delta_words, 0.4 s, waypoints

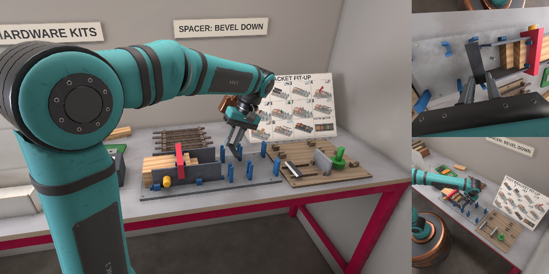R 81 403 677, -34 94 -7, -91 -34 -21, 24. Camera 510, -1 49 87, 100 2 0

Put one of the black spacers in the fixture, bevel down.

R left 97 down 3 away 1 tipnear 2 cw 3 tipleft 7 close 24
